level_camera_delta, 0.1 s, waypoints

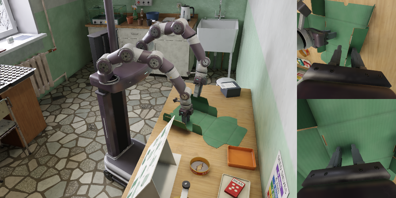R 202 930 1217, 6 100 8, 60 -10 79, 32. L 287 801 1332, -21 93 -29, 56 36 75, 32. Base. Camera 947, -3 52 85, 100 5 0

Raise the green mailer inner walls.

R498504500501500500499 L508478508511500492499 B501500500
